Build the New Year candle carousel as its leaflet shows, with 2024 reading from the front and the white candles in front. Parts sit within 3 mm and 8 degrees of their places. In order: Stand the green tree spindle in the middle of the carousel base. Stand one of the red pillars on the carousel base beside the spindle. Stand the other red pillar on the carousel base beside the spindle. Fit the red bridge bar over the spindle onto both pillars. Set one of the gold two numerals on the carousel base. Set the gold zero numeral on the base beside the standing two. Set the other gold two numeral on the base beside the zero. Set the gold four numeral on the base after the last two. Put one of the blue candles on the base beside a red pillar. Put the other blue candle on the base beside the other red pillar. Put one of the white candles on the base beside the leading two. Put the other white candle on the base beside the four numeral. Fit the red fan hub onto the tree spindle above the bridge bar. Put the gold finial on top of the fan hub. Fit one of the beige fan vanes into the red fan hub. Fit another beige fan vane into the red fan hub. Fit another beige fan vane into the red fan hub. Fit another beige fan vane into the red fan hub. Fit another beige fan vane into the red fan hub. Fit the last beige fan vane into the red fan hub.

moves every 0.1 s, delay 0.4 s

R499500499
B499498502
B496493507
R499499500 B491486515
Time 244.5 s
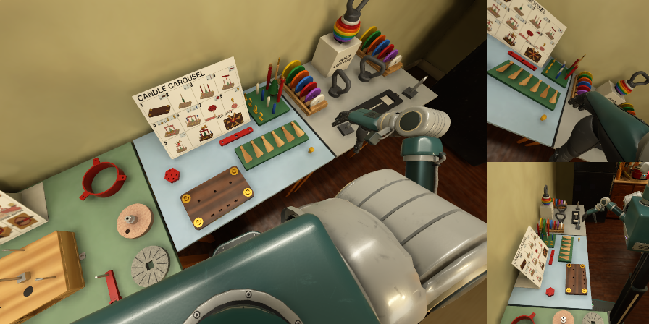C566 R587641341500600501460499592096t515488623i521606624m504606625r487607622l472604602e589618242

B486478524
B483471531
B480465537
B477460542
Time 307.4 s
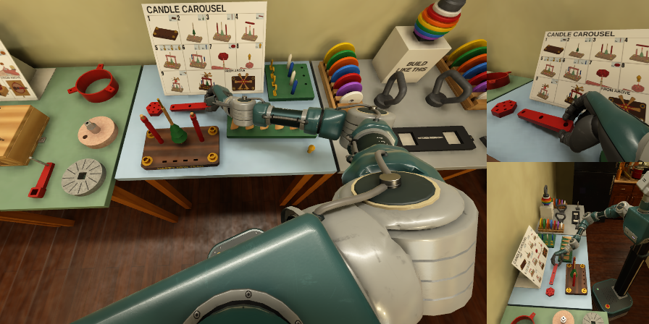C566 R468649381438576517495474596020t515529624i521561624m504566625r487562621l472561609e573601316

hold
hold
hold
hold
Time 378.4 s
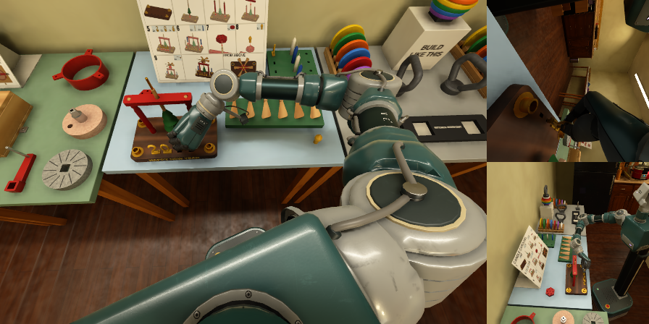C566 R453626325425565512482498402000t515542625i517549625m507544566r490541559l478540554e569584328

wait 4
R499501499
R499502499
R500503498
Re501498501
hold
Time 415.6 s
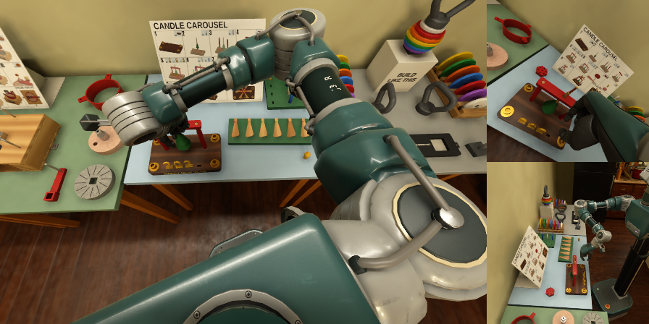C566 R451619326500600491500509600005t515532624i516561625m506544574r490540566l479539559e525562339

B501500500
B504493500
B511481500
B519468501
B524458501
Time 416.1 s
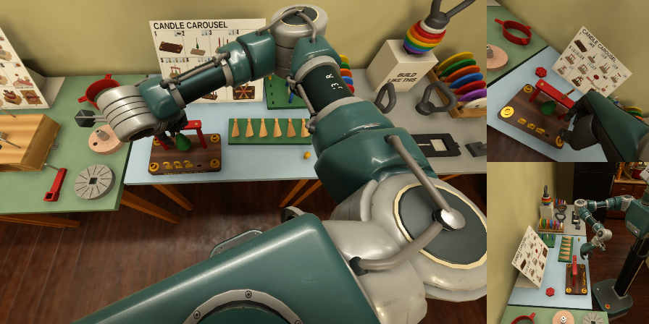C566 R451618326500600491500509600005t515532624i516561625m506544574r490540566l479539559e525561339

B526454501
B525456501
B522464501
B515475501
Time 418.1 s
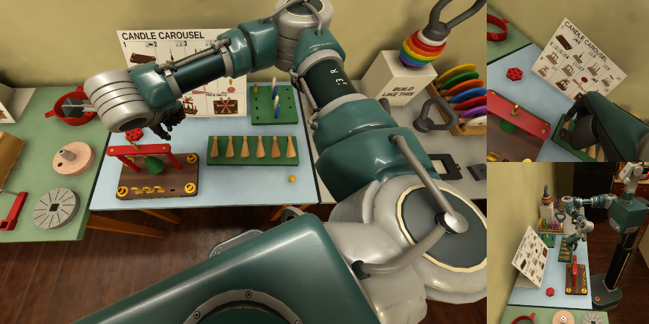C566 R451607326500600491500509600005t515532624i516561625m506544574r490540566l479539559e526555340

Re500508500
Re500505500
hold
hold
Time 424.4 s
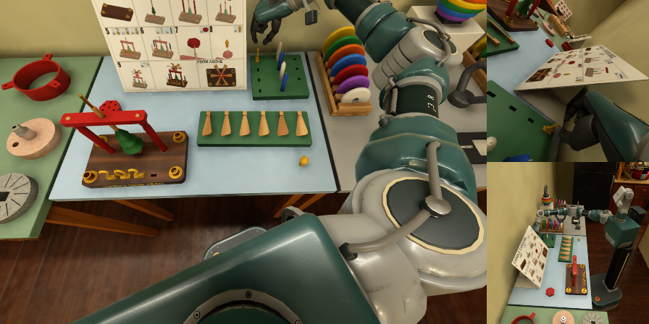C566 R517605412484596521401483502007t515531624i516562625m506544574r490540566l479539559e578565329

hold
hold
R499498497
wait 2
R499499499500500501500
hold
R499499498500500500500
R500499498
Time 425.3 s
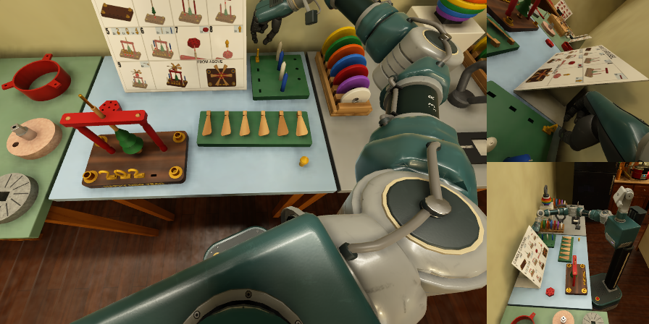C566 R517605412484596522401484503007t515531624i516562625m506544574r490540566l479539559e579565329

hold
hold
hold
R497500498e498499501
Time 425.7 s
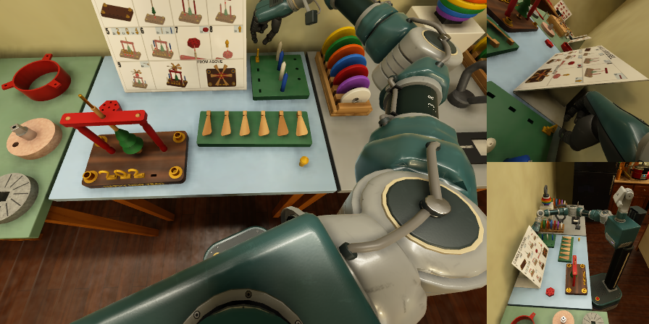C566 R517605412484596521401483503007t515531624i516562625m506544574r490540566l479539559e579565329

R495503499e497498501
R495511499
R497519499t500502500i500499500
R499521498i500498499m500500499r500500499
R500515498i500499500m500499500r500500501
R500507498t500502500i500498500m500500499r500500499
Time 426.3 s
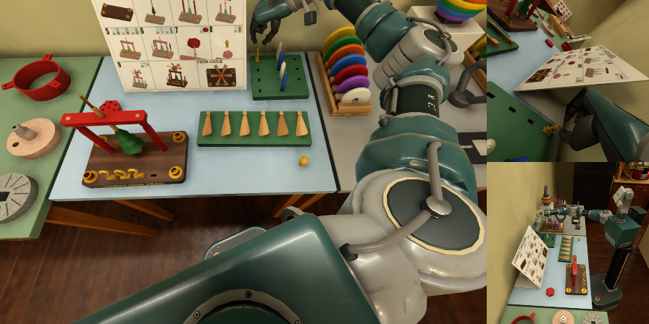C566 R516606412484596521401483503007t515531624i516562625m506544574r490540566l479539559e578565329

Rm500500498r500500498l500500499
Ri499500500m500500501r499500500l500499500
Rt500502500i500499500m500500501r500500501
Rt500504500i500496500l500500501
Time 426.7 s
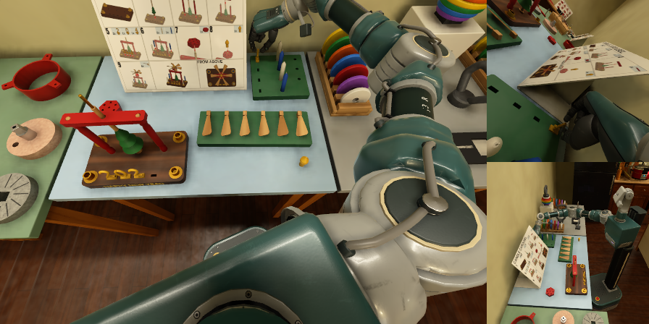C566 R516614412484596521401483503003t515533624i516560625m506543574r490540566l479539559e577568329

Rt500504500
Rt500504500i501496500
Rt500501500i500498500
Rt500502499i500498499m500500499r500500499l500500499
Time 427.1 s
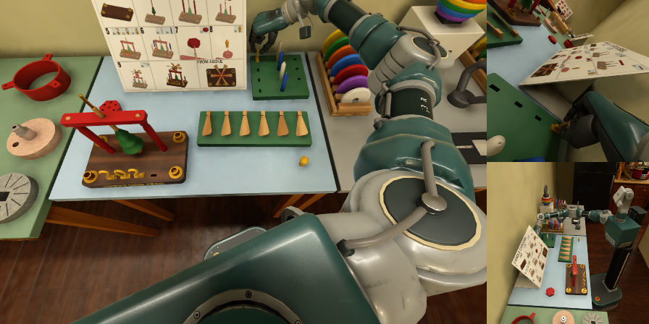C566 R516614412484596521401483503000t515537624i516557625m506544574r490540566l479539560e577568329

Rm500500498r500500498l500500498
Rt500504499i500497499m500500497r500500497
Rl501500498
hold
Rm500500499
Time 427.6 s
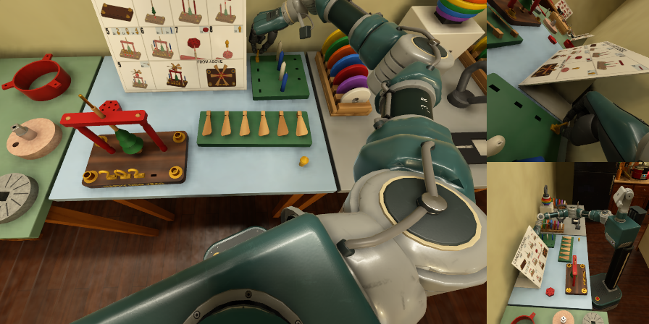C566 R516614412484596521401483503000t515538624i516556625m506544573r490540565l478539559e577568329

hold
hold
R500495498
R500490498
R501486498
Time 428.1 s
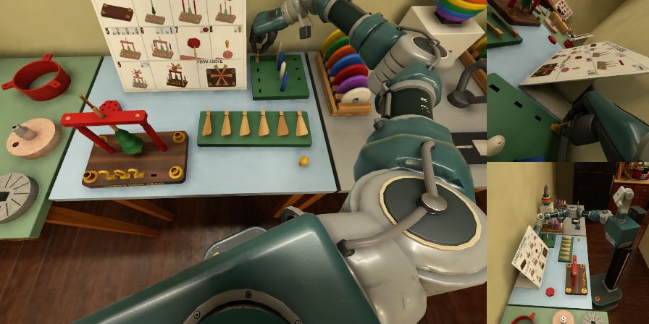C566 R516614412484596521401483503000t515538624i516556625m506544571r490540563l479539557e577568329

R502486497
R504489490500497500500
R506494481500494500500
R508498470500491501500
R509499462500489500500
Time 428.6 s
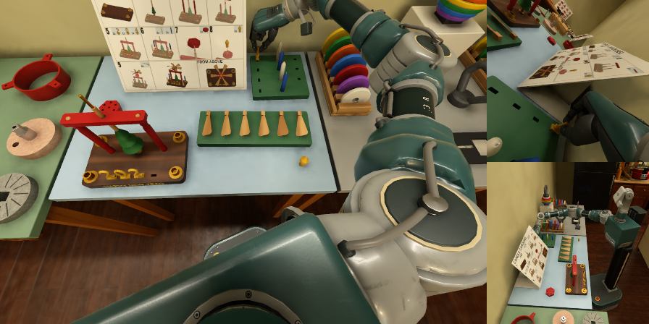C566 R516610412484596521401483503000t515538624i516556625m506544571r490540563l479539557e578566329

R508499458499487500500e523498483
R504498458499486500500e519495486
R500499460499487500500
R497500464500489500500
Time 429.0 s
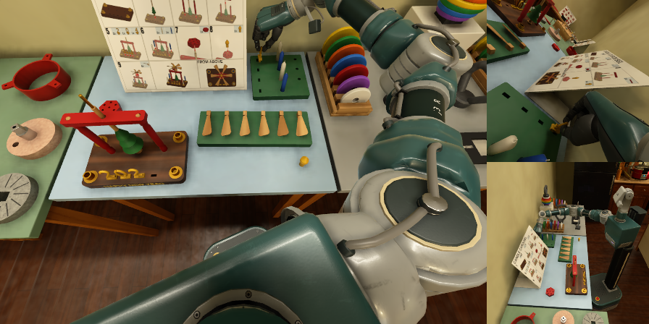C566 R519608403482596520402483493000t515538624i516556625m506544571r490540563l479539557e586566324

R497504474500492500500
R498506484499495500500
R498504492
hold
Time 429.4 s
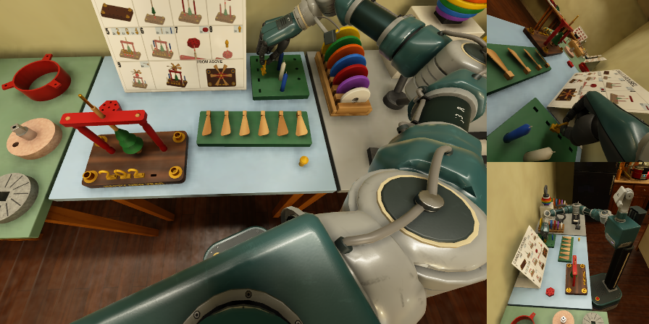C566 R520608387479596516405483476000t515538624i516556625m506544571r490540563l479539557e594564318

hold
hold
hold
hold
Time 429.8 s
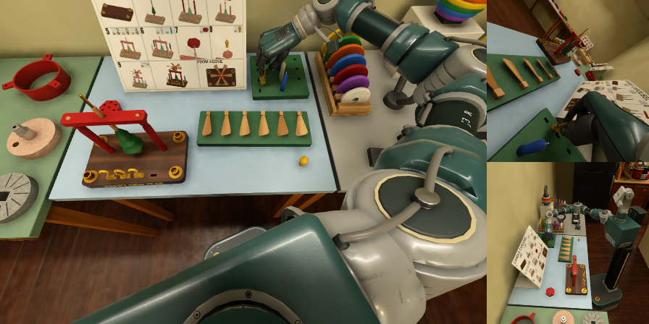C566 R519610381478596514406483470000t515538624i516556625m506544571r490540563l479539557e595565317

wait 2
R499501499501499498500
R499503499501498496500
R498503499500499496500
R499502499
hold
R500500498
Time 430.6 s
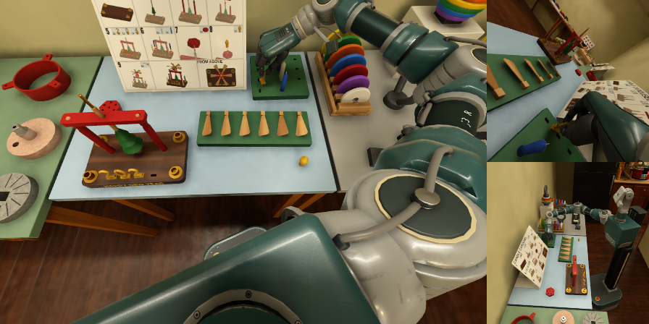C566 R519610381480597514406485469000t515538624i516556625m506544571r490540563l479539557e594565318

hold
hold
hold
Rt500501500i500498500
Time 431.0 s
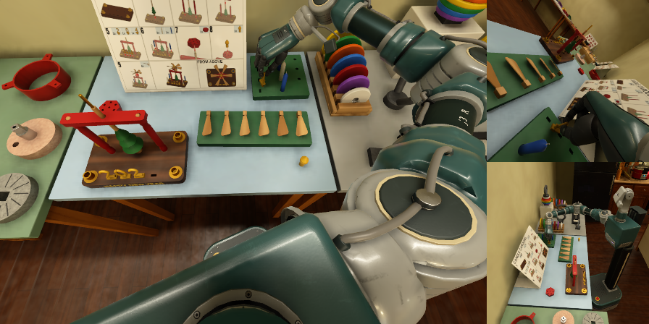C566 R519611381482597514406487469000t515538624i516556625m506544571r490540563l479539557e594565318

Rt500499500i500499500
Ri500501500
Rt500498500i500502500
Rt500498500i500503500
Rt500497500i499503500
Rt500495500i499504500m500500502r500500501l500500501
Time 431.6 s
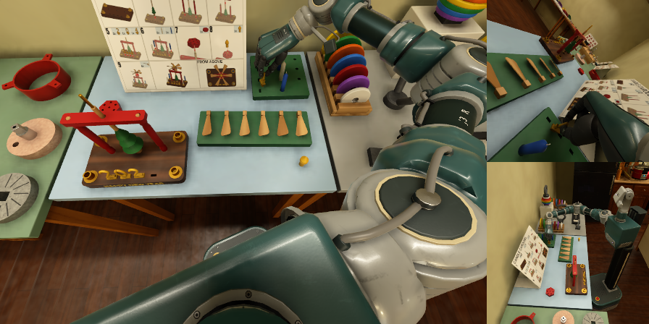C566 R519611381482597514406487469000t515537624i516557626m506544570r490540563l479539557e594565318

Rr500500502l500500502
Rm500500502
Rm500500502r500500502
Ri500501500l500500501
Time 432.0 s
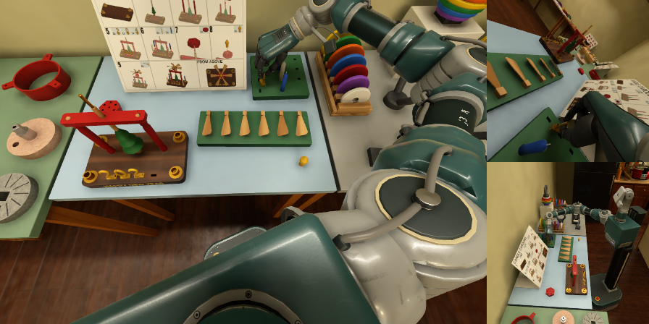C566 R519611381482597514406487469003t515534624i516560626m506544571r490540563l479539557e594565318

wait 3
R500492499
R500484499
R499477499501503500500
R499478498500508499500
R499485498499517498500
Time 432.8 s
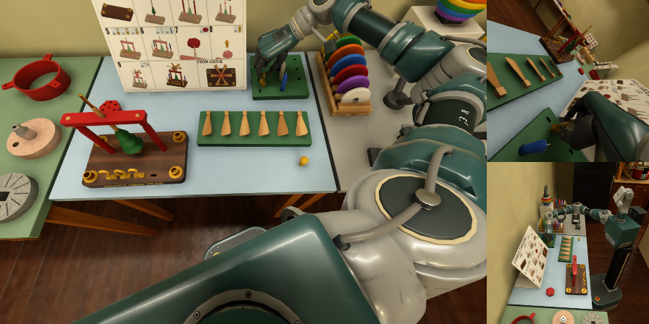C566 R519610381482597514406487469007t515531624i515562626m506544574r490540566l479539559e594565318

R498494498498527498500
R498499498498534498500
R499500498498537498500
R498500498498538499500
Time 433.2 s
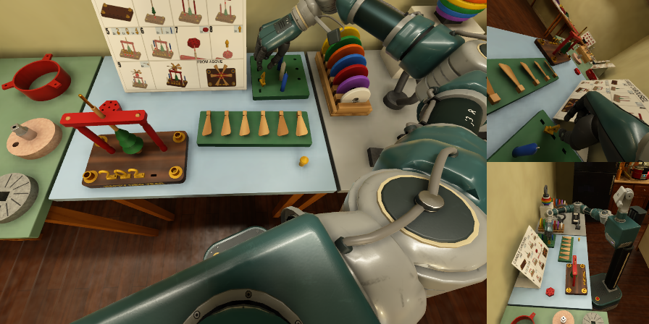C566 R519603381485598516403488480007t515531624i515562626m506544574r490540566l479539559e596562316

R498500499498539499500
R498500499497539500500
R498499499497540500500e499497502
R499500499498540500500
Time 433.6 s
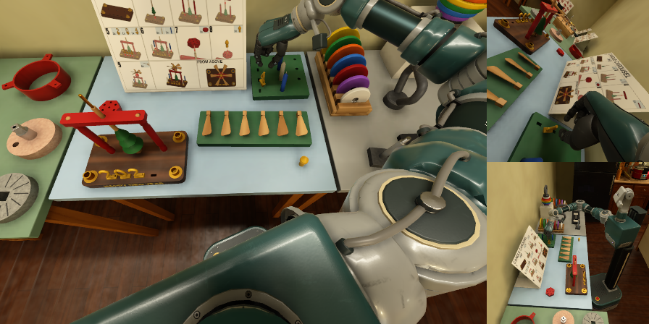C566 R519603381496598518405490530007t515531624i515562626m506544574r490540566l479539559e602559311

R499499501498540501500
R499499501498539501500
R499499500498539501500
R499499500498539501500e478503521
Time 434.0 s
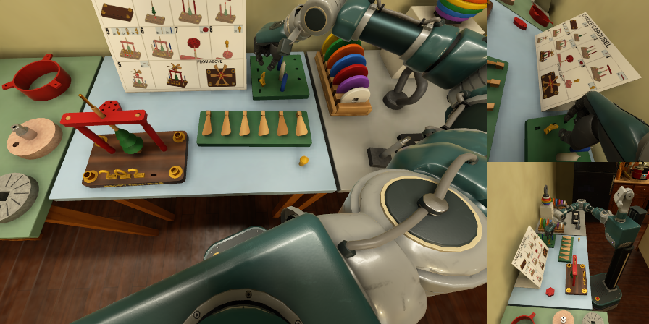C566 R519603381503599514430492571007t515531624i515562626m506544574r490540566l479539559e601558311

R499500500498539502500
R499499500499539502500
R500500499499540502500
R500500499499540502500
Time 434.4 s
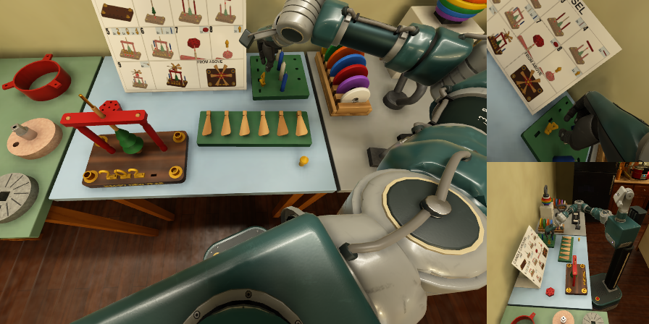C566 R519603381507599508479493597007t515531624i515562626m506544574r490540566l479539559e594560318

R500500499499539502500
R500501499499539502500e471499517
R500501498499538502500e472489516
R500499499500537502500e476476514
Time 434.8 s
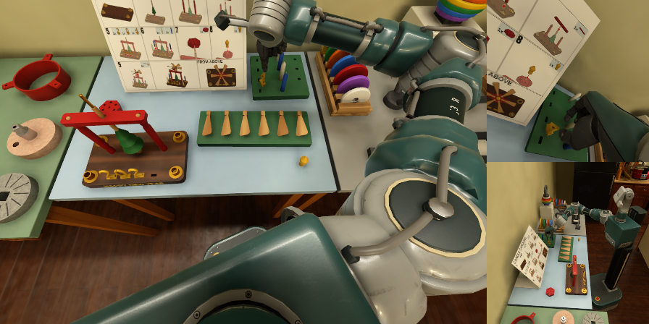C566 R519603381505600503540495591007t515531624i515562626m506544574r490540566l479539559e583563327

R500499499501534502500e480471511
R501498499501527501500e485475508
R500499498501518501500
Re494492503
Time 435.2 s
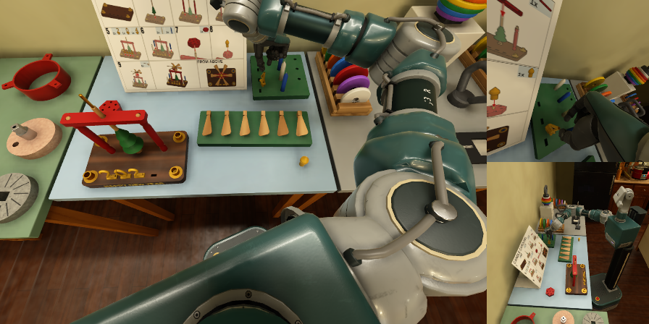C566 R519603381502600500582499558007t515531624i515562626m506544574r490540566l479539559e572559333

R500500499500502500500
R500499499
hold
R499499498500500500500
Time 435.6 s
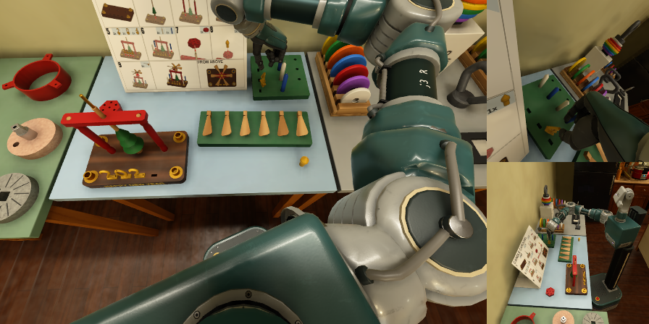C566 R519603381500600501594500533007t515531624i515562626m506544574r490540566l479539559e568553335

hold
hold
hold
hold
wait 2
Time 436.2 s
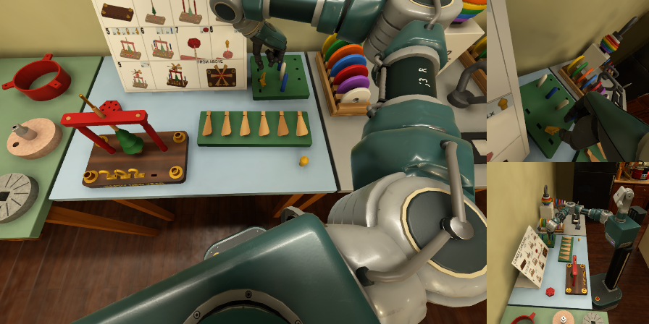C566 R519603381500600501595500532007t515531624i515562626m506544574r490540566l479539559e568552335

R498501500
R497504500499500500500
R497511499
R499517499t500501500i500498500
R500518499t500502500i500499500
R500513499
R499506498
hold
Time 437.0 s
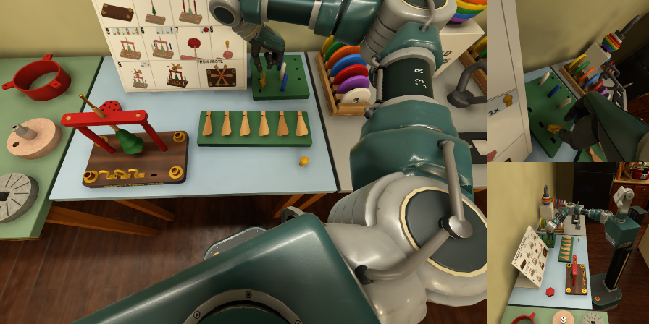C566 R519609381500600500595500532006t515532624i515561626m506544574r490540566l479539559e567554336

hold
Rt500503500i500496500
Rt500505500i501494500
Rt500505500i501494500
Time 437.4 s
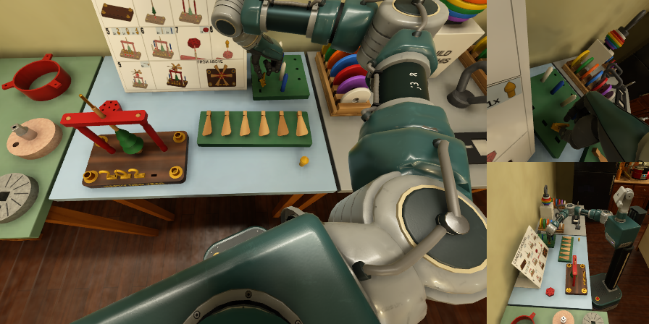C566 R518611381500600500595500532004t515533624i516561626m506544574r490540566l479539559e567556336

Rt500505500i501494500
Rt500501499i500496499
Rt500503499i500496498m500500499r500500499l500500499
R500500499i501497498m500500498r500500498l500500498
Rt501504499i500500499m500500497
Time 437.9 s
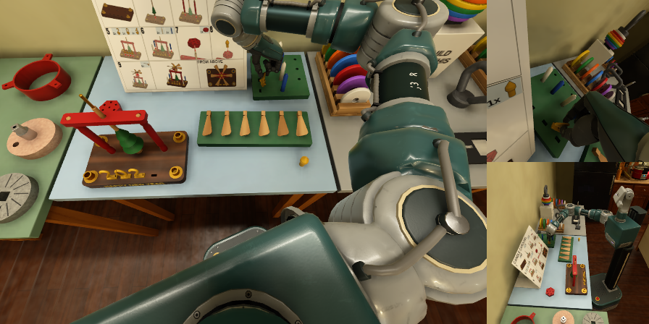C566 R518611381500600500595500533000t515537625i516556626m506544574r490540566l479539559e567556336

Ri500500499r500501498
hold
hold
hold
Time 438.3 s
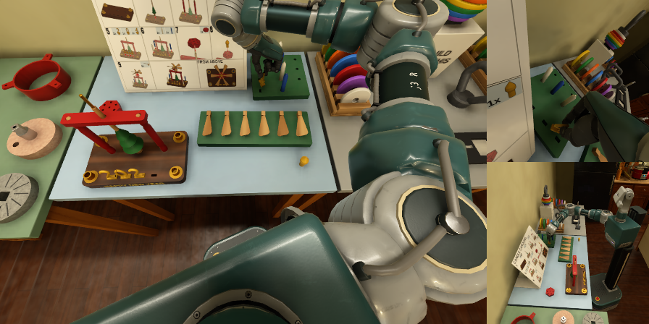C566 R519611381500600500595500533000t514535625i517552626m506544573r490540564l478539558e567556336

hold
R499500499
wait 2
R500491499e499492501
R499482498
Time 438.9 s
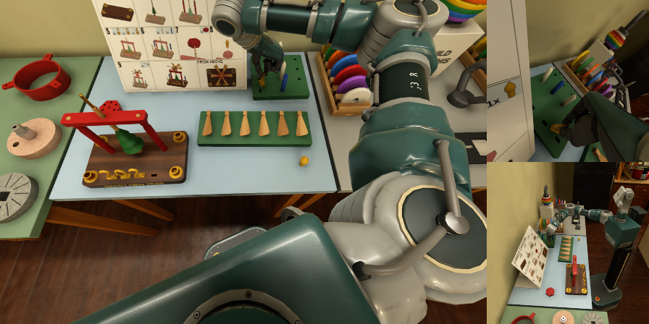C566 R518611381500600500595500532000t515535625i517552626m506544571r490541563l478539558e567556336

R499474490500498500500
R498474479500495500500e507469496
R495482462500490499500e510457493
R492491447500487499500e509456491
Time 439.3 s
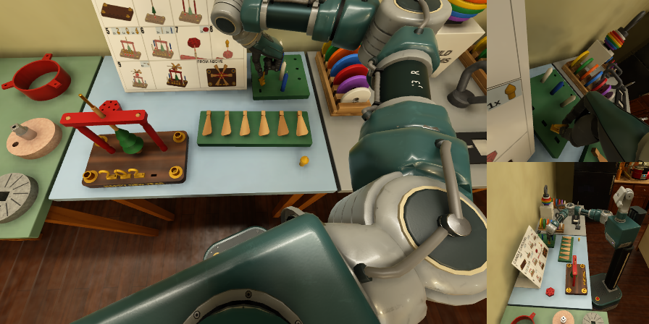C566 R518607381500600500595500532000t515535625i517552626m506544571r490541563l478539558e567553335

R488499438500484499500e503464492
R484499437499483500500e496467494
R479500439499482500500e489478499
R476500442499482500500e482487503
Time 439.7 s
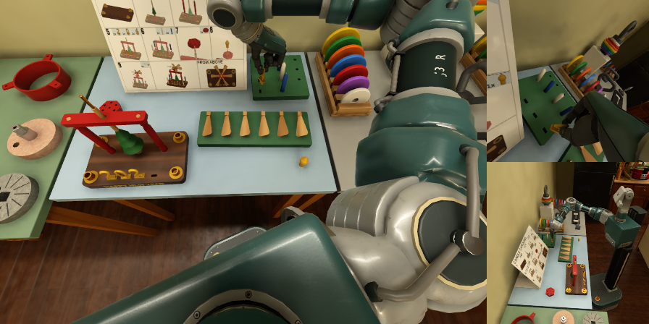C566 R516601368500600500590499544000t515535625i517552626m506544571r490541563l478539557e570539333

R472500446499481499500e471486506
R468499449499481499500e461481506
R464499453499482500500e453483505
R461500456499482500500e449491505
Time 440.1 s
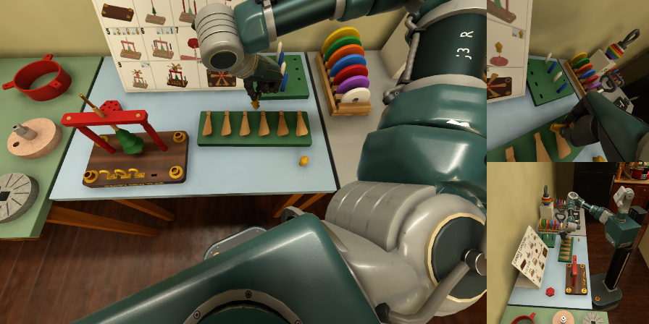C566 R507601341501600500574499567000t515535625i517552626m506544571r490541563l478539557e565529333

R457500459499482500500e446502506
R454500462499482500500
R450500467499482501500
R447500470500482501500
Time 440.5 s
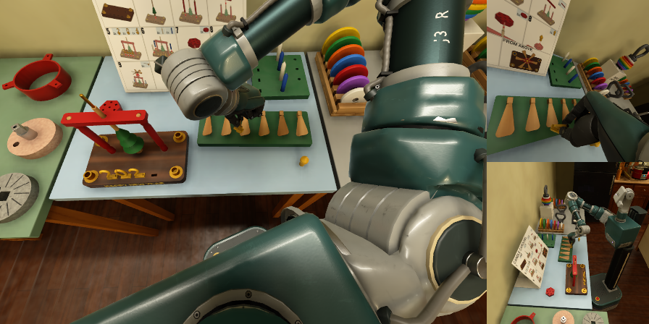C566 R494601324502600500556499583000t515535625i517552626m506544571r490541563l478539557e546522335

R443500473500482500500
R441501476500481500500
R439506480499482500500e453505485
R441512484499484501500e457511485
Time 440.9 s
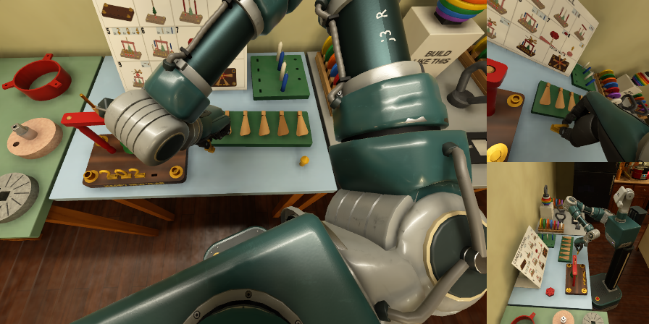C566 R474601310502600500534499594000t515535625i517552626m506544571r490541563l478539557e522523334

R453517489500488501500e468524493
R469519493500492501500e481535501
R486513497500496501500e492527503
hold
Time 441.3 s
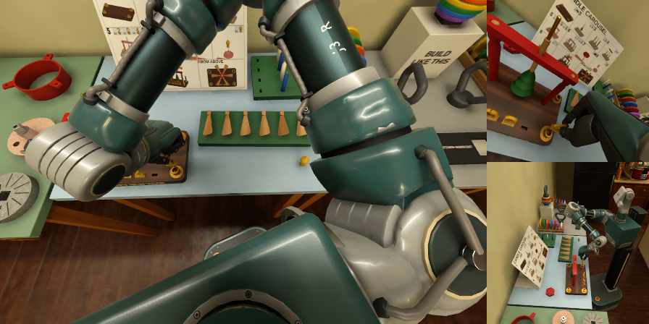C566 R447604302502600500507499600000t515535625i517552626m506544571r490541563l478539557e502526328

hold
hold
R500500500
hold
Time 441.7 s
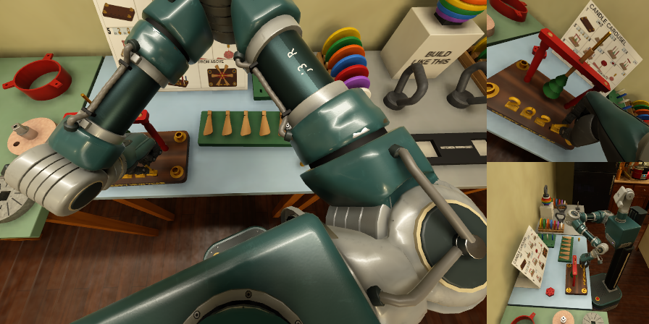C566 R442609301502600501501499600000t515535625i517552626m506544571r490541563l478539557e497536328

hold
hold
hold
hold
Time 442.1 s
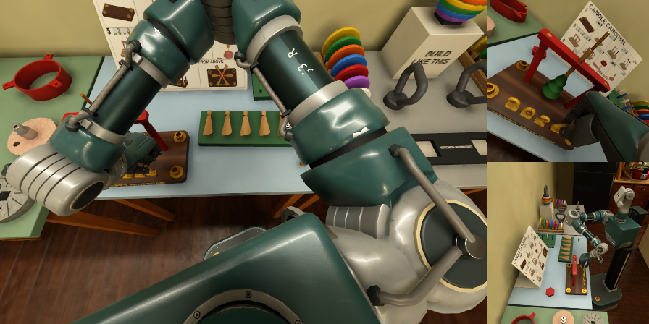C566 R442609301502600501502499600000t515535625i517552626m506544571r490541563l478539557e497536328

hold
R501500499
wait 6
R499501499501501501500e499508501
R498503499502503503500e498512501
R498503499
hold
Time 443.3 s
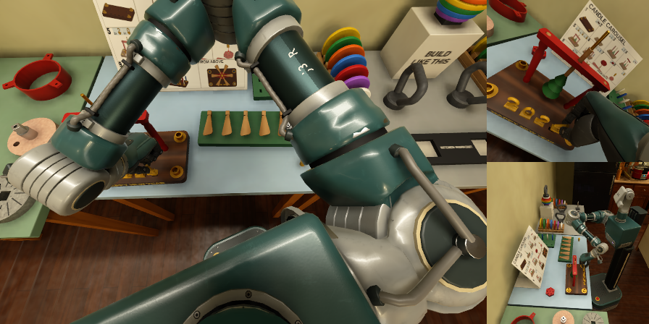C566 R442609301502600501502499600000t515535625i517552626m506544571r490541563l478539557e497536328

hold
hold
hold
hold
